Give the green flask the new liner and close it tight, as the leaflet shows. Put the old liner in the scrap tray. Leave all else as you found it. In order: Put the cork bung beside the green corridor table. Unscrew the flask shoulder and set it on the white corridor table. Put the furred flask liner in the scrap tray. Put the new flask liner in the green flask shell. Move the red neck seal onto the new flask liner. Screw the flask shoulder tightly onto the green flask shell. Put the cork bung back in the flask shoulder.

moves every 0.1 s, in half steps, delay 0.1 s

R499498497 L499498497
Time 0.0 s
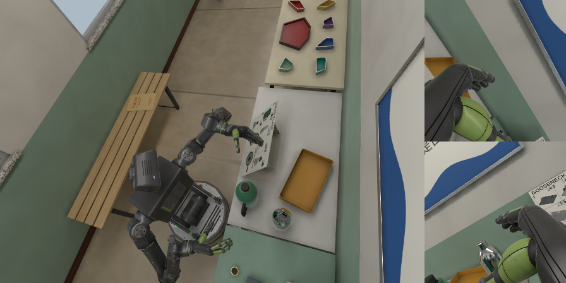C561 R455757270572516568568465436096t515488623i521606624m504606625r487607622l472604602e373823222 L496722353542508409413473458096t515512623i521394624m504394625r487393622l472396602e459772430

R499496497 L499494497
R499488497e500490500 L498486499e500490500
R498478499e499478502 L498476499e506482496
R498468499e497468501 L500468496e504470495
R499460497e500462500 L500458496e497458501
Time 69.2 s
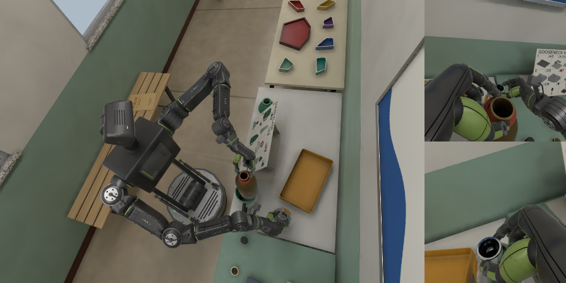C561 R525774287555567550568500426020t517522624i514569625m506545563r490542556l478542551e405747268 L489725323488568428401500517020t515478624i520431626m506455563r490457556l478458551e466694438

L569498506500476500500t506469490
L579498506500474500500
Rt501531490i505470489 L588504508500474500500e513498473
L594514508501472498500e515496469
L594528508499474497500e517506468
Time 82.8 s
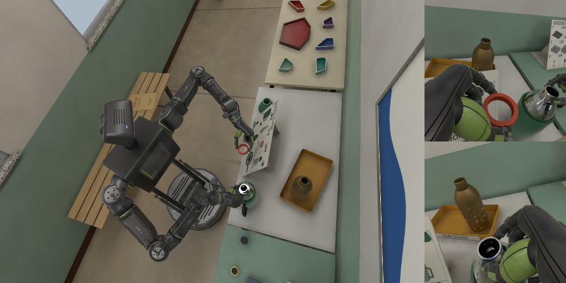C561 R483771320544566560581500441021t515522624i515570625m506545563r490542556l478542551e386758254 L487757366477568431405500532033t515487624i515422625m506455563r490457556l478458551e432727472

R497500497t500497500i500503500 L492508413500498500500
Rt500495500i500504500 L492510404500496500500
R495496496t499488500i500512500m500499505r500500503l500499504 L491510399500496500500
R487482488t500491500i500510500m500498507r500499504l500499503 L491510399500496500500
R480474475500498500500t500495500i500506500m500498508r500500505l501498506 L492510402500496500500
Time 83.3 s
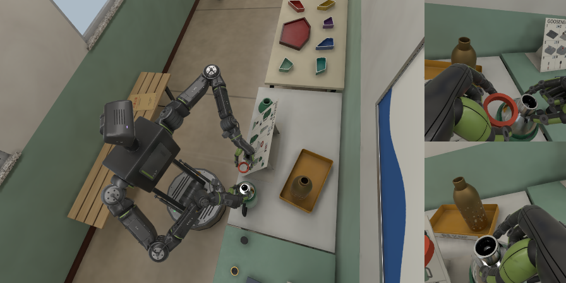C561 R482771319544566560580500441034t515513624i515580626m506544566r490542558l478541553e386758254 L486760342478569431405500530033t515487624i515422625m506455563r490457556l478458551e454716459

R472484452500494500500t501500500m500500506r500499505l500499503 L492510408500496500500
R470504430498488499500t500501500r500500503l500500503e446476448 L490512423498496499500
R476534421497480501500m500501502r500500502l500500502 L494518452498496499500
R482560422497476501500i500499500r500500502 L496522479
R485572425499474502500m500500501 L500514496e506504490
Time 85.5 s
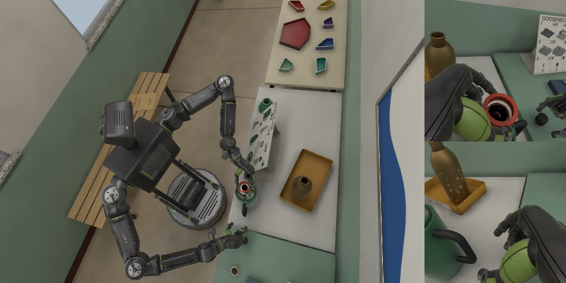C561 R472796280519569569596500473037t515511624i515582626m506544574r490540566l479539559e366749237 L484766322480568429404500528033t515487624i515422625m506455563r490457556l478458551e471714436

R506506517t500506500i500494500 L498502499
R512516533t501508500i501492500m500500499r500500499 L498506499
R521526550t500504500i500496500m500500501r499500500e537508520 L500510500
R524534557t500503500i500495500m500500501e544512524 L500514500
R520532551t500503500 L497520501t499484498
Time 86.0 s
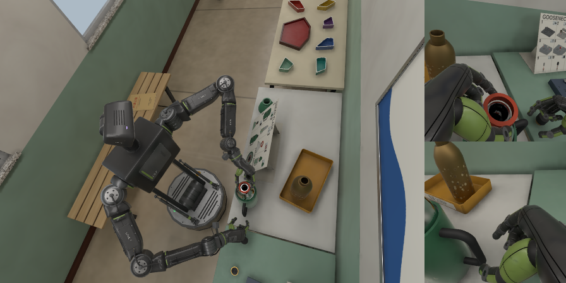C561 R476801288519569570596501474027t515517624i515576626m506544574r490540566l479539559e371750240 L485768322480568430404500528033t515487624i515422625m506455563r490457556l478458551e472714436

R511530541 L497526501
R507526531t500507499i501491498m500500499r501500500 L498526499
R505522526t501516497i502483496m500500497r501500497l500500498 L496524498
R501512513t499500500i500502500m499500500r501500500l500499500 L496514500
Rt499495501m500500501r500500501
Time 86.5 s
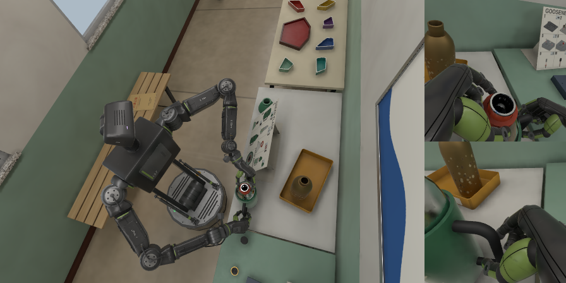C561 R480809298519569570596500474008t516529623i517561623m506544573r490540564l479539558e378755245 L484775322480568429404500528033t514486624i515422625m506455563r490457556l478458551e472719435

Rl500500501
hold
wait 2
R498496499
R499496497
hold
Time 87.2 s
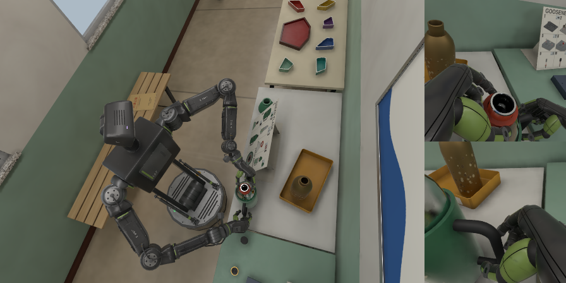C561 R480809298519569570596500473021t515521624i515572625m506544574r490540566l479539559e378755246 L484775322480568429404500528033t514486624i515422625m506455563r490457556l478458551e472719435

hold
hold
Rt501512500i500489500 L497500501t500492499i501508499
L499500502t501500500i500501500
Rt500508500 Lt500502500i500498500
Rt501507498i501493498m500500499r500500499 L498496504t499504500i500496500
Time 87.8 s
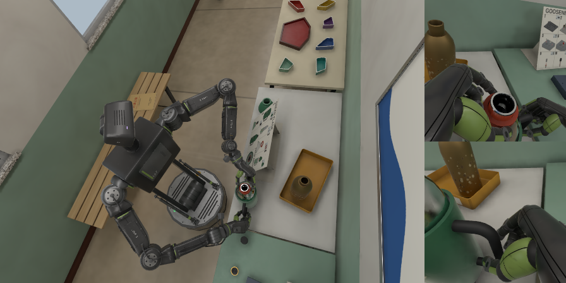C561 R480809298519569569596500473007t515531624i515563625m506544574r490540566l479539559e378755246 L485775322480568429404500528035t515488624i515421625m506455563r490457556l478458551e472719435

Rt500502500i500497500m499500500r499500500 L501486513t499509500i500489500m500501503r500501502l500501501
Rt500506498i501493498m500500499r500500499 L504470528t500509500i500489500m500501506r500503503l501503503
Rt501516495i502484494m500500497r500500497l500500498 L508454544t500505500i500493500m500500506r500502506l500501504
Rt500502500i500498500m500500501r500501500l501500500 L513442557503498499500m500500506r500501504l500501503
Rt501508498i501495499m500500499r500501498l501500498 L516434567507496499500m500501505l501501505
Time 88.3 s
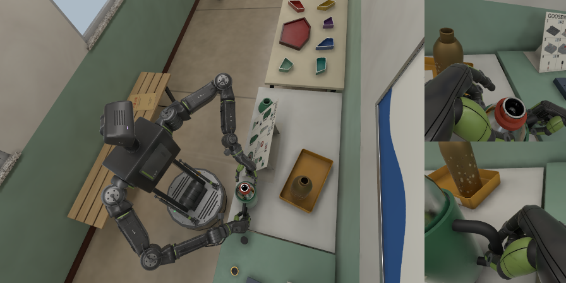C561 R480809298519569570596501473000t516539623i517552623m506544572r490540564l478539558e378755246 L487768330480568430404500527050t515497624i515409625m506455569r490460561l478460554e468716442

Rt501510497i502492497m500500497r500500497l501500497 L516434573510494497500m500501504r500500502
Rt500507497i501494497m500500497r500500497 L519440581512494498500r500500502l501500504
Rt500505499i500496499m500500497r500500497l500500498 L520454588512494498500r500500502l500500502
Rt500502499i500499500m500500497r500500497l500500498 L522466593514494497500m500500501r500500502
Rt500501500i500500501m500500497l500501498 L524476596516494498500r500500502
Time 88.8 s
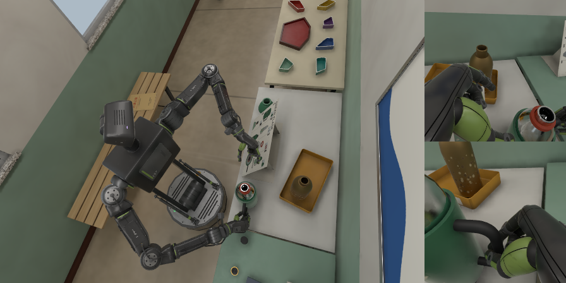C561 R480809298519569570596500473000t516539623i517552623m506544569r490540561l479539555e378755246 L493754352486575435402500521049t514497624i515409625m506456574r490460564l479461559e453716460

Rt500501500m500500497r500501498 L524484596516492498500
Rt500500501i500501500 L525490599516492498500r500500501
Rm500500501r500501501l500500501 L525494599515492500500
Rt499500500i499501500m500500503r500500502l500500502 L526496601515492500500
Ri499501501m500500503r500500503 L525496599515492500500e462528515
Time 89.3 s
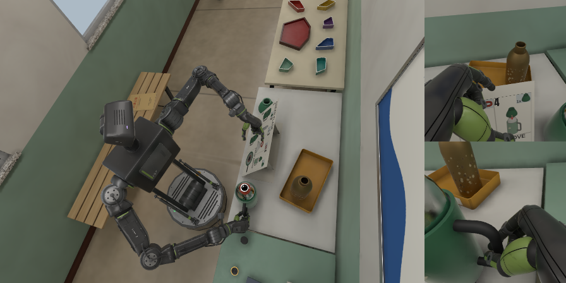C561 R480809298519569569596500473000t516538624i517554624m506544567r490541559l479540554e378755246 L501751380491583445401499514049t514497624i515409625m506456574r490460566l478461560e437725470

Rt500499500m500500503r500500503l501499502 L525496599515492500500e468526511
Rt500499500i500501500l501499502 L525496599515492500500e470520509
Rm500500502r500499502 L526498601516492498500e476518505
Rt500499500i500503500m500500502l500500501 L525498599514492497500
Rl500500501 L525498599513492499500
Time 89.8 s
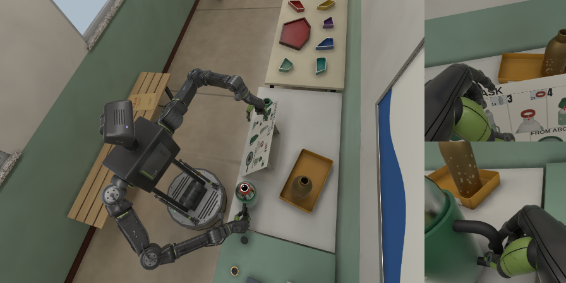C561 R480809298519569569596500473000t516537624i516555625m506544571r491540563l479539557e378755246 L509751408496590457400498506049t514497624i515409625m506456574r490460566l478461560e428732473

Rt499498500i499504501m500500502r500500502l500500502 L525496599515492500500
Rm500500502 L525496599515492500500
Rr500500502l500500502 L525500599515492500500e498506499
Rl500500501 L525504599516492498500
L524512594516492498500
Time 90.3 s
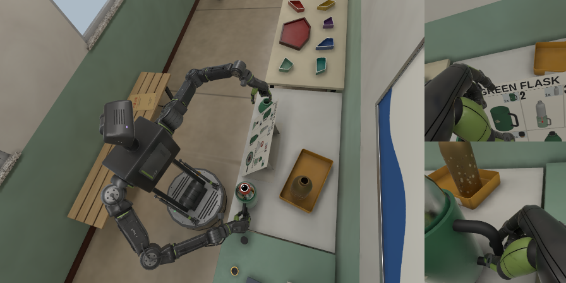C561 R480809298519569569596500473002t515535624i516559626m506544574r491540566l479539559e378755246 L517752436499595469400498499049t514497624i515409625m506456574r490460566l478461560e425732474

L523522591516490498500
L522536589518490499500
L520550584517490500500e500500500
L518564572515492500500e503504499
L516576561515492500500e503502499
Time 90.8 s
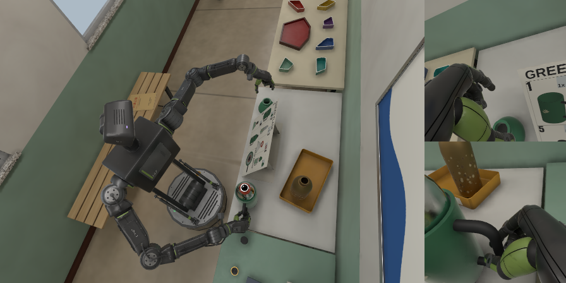C561 R480809298519569569596500473002t515535624i516560626m506544574r491540566l479539560e378755246 L524762461501599483400499490049t514497624i515409625m506456574r490460566l478461560e425731474

L513586548514490502500e503498499
L510592539514490502500e505498498
L508590533514492502500e512498496
L508580529513494501500
L504560521509494499500
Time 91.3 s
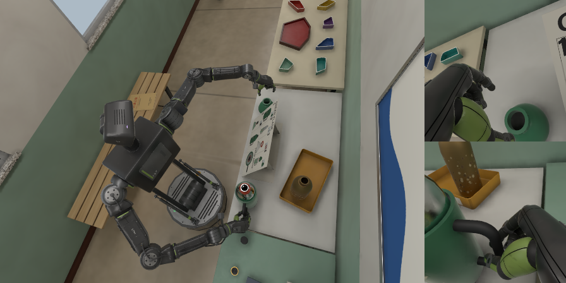C561 R480809298519569569596500473002t515535624i516560626m506544574r491540566l479539560e378755246 L528787474499600496401499483049t514497624i515409625m506456574r490460566l478461560e427731473

L501540513507496499500
L500518506
hold
hold
L496496498
hold
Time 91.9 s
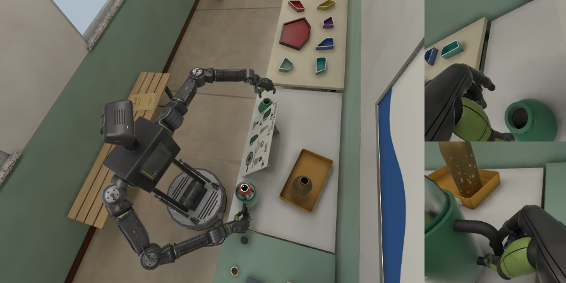C561 R480809298519569569596500473002t515535624i516560626m506544574r491540566l479539560e378755246 L529794477500600500402500481049t514497624i515409625m506456574r490460566l478461560e430730473

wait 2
Lt501504500i502496500m499499511
Lt501509500i505490500m499486535
Lt500513499i506491500m499463546
Lt500511499i506490499m501443536
Lm501459516
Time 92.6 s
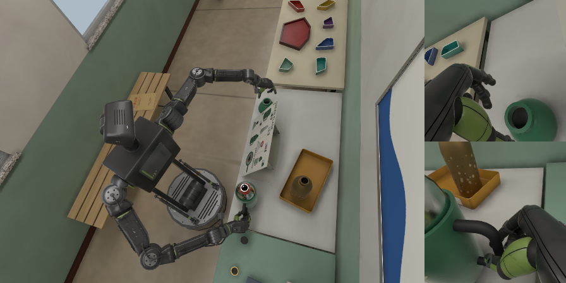C561 R480809298519569569596500473002t515535624i516560626m506544574r491540566l479539560e378755246 L529794477500600500402500481078t515508624i521399625m505432619r490460566l478461560e430730473

Li502496499m501474501
Lm501489499
hold
hold
hold
L498512499t500490501i500507501m500507499
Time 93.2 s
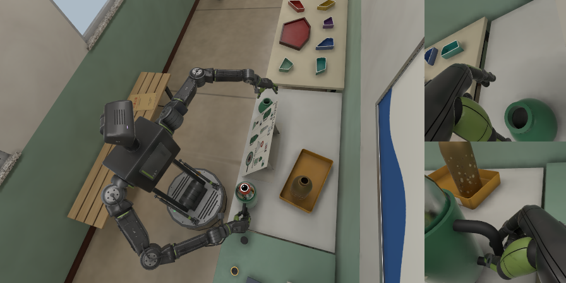C561 R480809298519569569596500473002t515535624i516560626m506544574r491540566l479539560e378755246 L529794477500600500402500481096t515512623i523394624m507394626r490460566l478461560e430730473

L498528499i500512501m500512499
L496540498t500491501i500512501m500512500
L496544500t500494500i500505500m500506500e520484493
L497542501t500495500i500501500e530478491
L498538499t500489501i500504500m500504500r500500498l501500499e533474488
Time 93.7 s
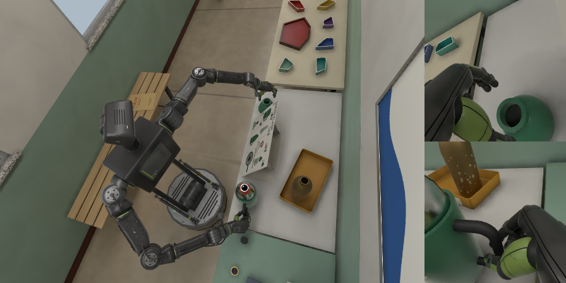C561 R480809298519569569596500473002t515535624i516560626m506544574r491540566l479539560e378755246 L528803477500600500402500481079t515500624i523407626m507407625r490460566l478461560e433728472

L496534498t500499500i500501500m500501500r500500501l501500500
L496524500t500502500r500500501
L496512500r500500501
hold
hold
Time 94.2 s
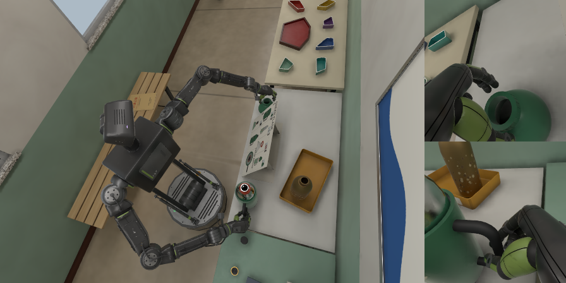C561 R480809298519569569596500473002t515535624i516560626m506544574r491540566l479539560e378755246 L529812477500600500402500481074t515497624i523408626m507408625r490460566l479461560e439724469

hold
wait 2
L497494497
hold
L495496496
hold
